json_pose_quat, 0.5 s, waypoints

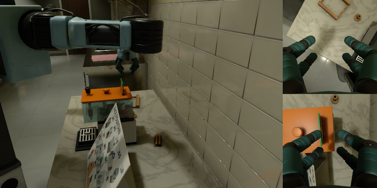R 463 -159 1144, 27 28 -92, 74 -68 1, 26, tips 19 -21 131, 19 21 131, -19 21 131, -19 -21 131. L 473 269 1210, 46 -9 -88, -18 -98 0, 50, tips 18 33 131, 19 -33 131, -19 -33 131, -19 33 131. Base. Camera -259 -845 1423, 71 59 -38, 63 -77 -1
{"right": {"position": [0.463, -0.159, 1.144], "rotation": [0.075, -0.897, -0.395, -0.183], "gripper": 0.026, "thumb": [0.019, -0.021, 0.131], "index": [0.019, 0.021, 0.131], "middle": [-0.019, 0.021, 0.131], "ring": [-0.019, -0.021, 0.131]}, "left": {"position": [0.473, 0.269, 1.210], "rotation": [0.024, 0.966, -0.086, 0.241], "gripper": 0.050, "thumb": [0.018, 0.033, 0.131], "index": [0.019, -0.033, 0.131], "middle": [-0.019, -0.033, 0.131], "ring": [-0.019, 0.033, 0.131]}, "base": [0.000, 0.000, 0.000]}

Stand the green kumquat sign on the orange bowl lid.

{"right": {"position": [0.456, -0.279, 1.199], "rotation": [0.053, -0.936, -0.285, -0.201], "thumb": [0.019, -0.022, 0.131], "middle": [-0.019, 0.022, 0.131]}, "left": {"position": [0.473, 0.268, 1.211], "rotation": [0.023, 0.966, -0.086, 0.241], "middle": [-0.019, -0.034, 0.131]}}
